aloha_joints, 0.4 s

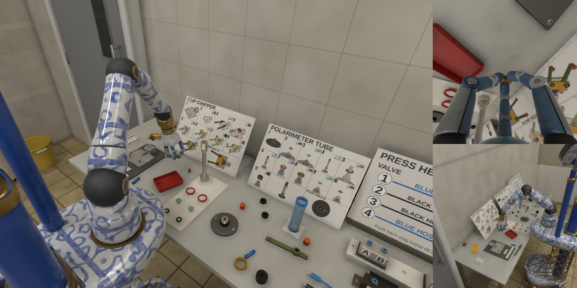R joints -37 43 -11 102 1 30 27, 509 211 877, 14 -6 -99, 99 3 14, 8, tips 0 -11 145, 12 6 145, -11 6 146. Torso joints 584. Base. Camera -164 -531 1631, 66 49 -57, 61 -79 2
[-0.653, 0.751, -0.199, 1.783, 0.025, 0.524, 0.469, 0.06, 0.000, -0.011, 0.145, 0.012, 0.006, 0.145, -0.011, 0.006, 0.146, 0.584, 0.000, 0.000, 0.000]

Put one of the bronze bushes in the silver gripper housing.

[-0.577, 0.746, -0.083, 1.765, -0.201, 0.517, 0.036, 0.00, 0.000, -0.005, 0.142, -0.002, 0.002, 0.139, 0.003, 0.002, 0.139, 0.584, 0.000, 0.000, -0.001]
